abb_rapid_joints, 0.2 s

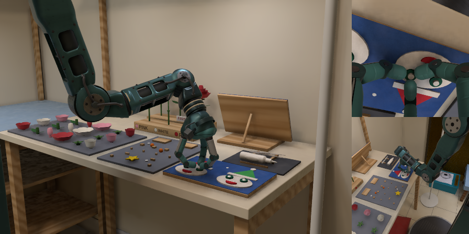R joints 9 9 95 -39 -93 -108, 430 -128 27, 0 0 -100, -5 100 0, 14, tips 0 -15 137, 13 8 137, -13 8 137. Torso joints 726. Base. Camera -219 -875 387, 59 78 -21, 79 -61 -2
MoveAbsJ [9.3,9.0,94.7,-39.1,-92.8,-108.0], vmax, fine, tool0;
g_MoveTo 14.2;
Set_thumb [0.0,-15.3,136.9];
Set_index [13.4,7.7,136.9];
Set_middle [-13.3,7.7,136.9];
Set_torso [726.4];
Set_base [0.0,0.0,0.0];

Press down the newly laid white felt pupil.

MoveAbsJ [10.0,8.3,95.2,-38.9,-92.1,-108.4], vmax, fine, tool0;
g_MoveTo 14.5;
Set_thumb [0.0,-15.0,136.6];
Set_index [13.1,8.0,136.9];
Set_middle [-13.4,7.7,136.1];
